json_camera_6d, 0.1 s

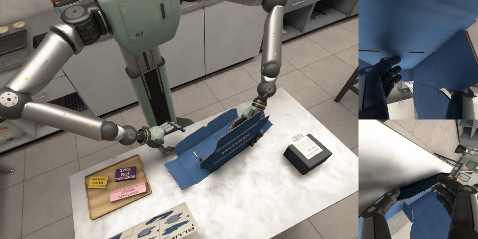R -16 84 939, 77 11 63, 28 -94 -18, 79, tips 0 -49 145, 23 48 147, 0 47 147, -23 47 147. L 282 82 936, -39 91 15, 71 40 -58, 72, tips 0 45 145, 23 -44 146, 0 -44 147, -23 -44 147. Base. Camera 867, -11 -59 -80
{"right": {"position": [-0.016, 0.084, 0.939], "rotation": [-0.578, -0.312, 0.754, 0.278, -0.944, -0.178], "gripper": 0.079, "thumb": [0.000, -0.049, 0.145], "index": [0.023, 0.048, 0.147], "middle": [0.000, 0.047, 0.147], "ring": [-0.023, 0.047, 0.147]}, "left": {"position": [0.282, 0.082, 0.936], "rotation": [0.585, 0.117, 0.802, 0.713, 0.397, -0.578], "gripper": 0.072, "thumb": [0.000, 0.045, 0.145], "index": [0.023, -0.044, 0.146], "middle": [0.000, -0.044, 0.147], "ring": [-0.023, -0.044, 0.147]}, "base": [0.000, 0.000, 0.000]}

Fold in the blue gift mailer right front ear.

{"right": {"position": [0.016, 0.093, 0.920], "rotation": [-0.579, -0.311, 0.754, 0.277, -0.945, -0.176], "gripper": 0.079, "thumb": [0.000, -0.050, 0.145], "index": [0.023, 0.048, 0.147], "middle": [0.000, 0.048, 0.147], "ring": [-0.023, 0.048, 0.147]}, "left": {"position": [0.283, 0.087, 0.945], "rotation": [0.594, 0.121, 0.796, 0.712, 0.382, -0.589], "gripper": 0.049, "thumb": [0.000, 0.036, 0.144], "index": [0.023, -0.039, 0.147], "middle": [0.000, -0.040, 0.147], "ring": [-0.023, -0.039, 0.147]}, "base": [0.000, 0.000, 0.000]}
